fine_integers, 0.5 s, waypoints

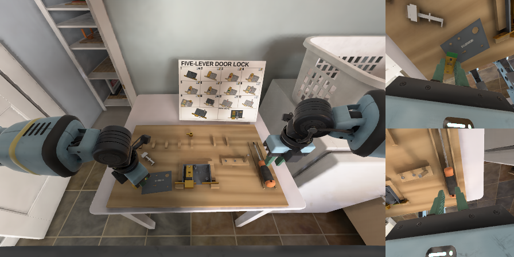R 433 -276 850, 0 0 -100, 1 -100 0, 26. L 389 182 807, 1 0 -100, -63 -78 -1, 23. Base. Head 0 48. Camera 204 0 1277, 67 0 -74, 0 -100 0
43318,-27649,84968,31398,91,-51,2592,38868,18223,80738,-29546,10516,-76,2291,0,0,0,-14,8385

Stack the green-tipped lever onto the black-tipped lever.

43302,-27645,84972,31402,93,-46,2592,40558,11405,80767,-21048,23256,-86,1292,-16,-11,1,-1,8384
